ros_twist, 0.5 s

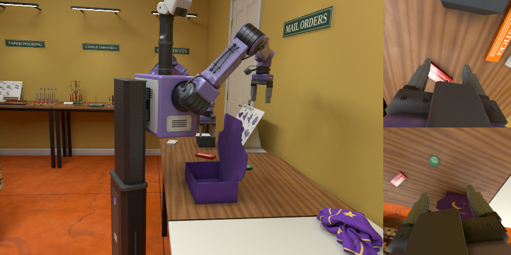R 509 -103 1176, -1 0 -100, 13 -99 0, 81. L 476 323 910, 0 0 -100, 93 -37 0, 67. Base. Camera -452 -1205 1306, 46 86 -19, 88 -47 4

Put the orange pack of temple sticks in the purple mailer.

right_twist: {linear: {x: -0.002, y: -0.003, z: 0.001}, angular: {x: 0.00, y: 0.00, z: 0.00}}
right_gripper: {position: 0.081}
left_twist: {linear: {x: 0.002, y: -0.002, z: 0.000}, angular: {x: 0.00, y: 0.00, z: 0.00}}
left_gripper: {position: 0.067}
cmd_vel: {linear: {x: 0.047, y: 0.001}, angular: {z: 0.075}}
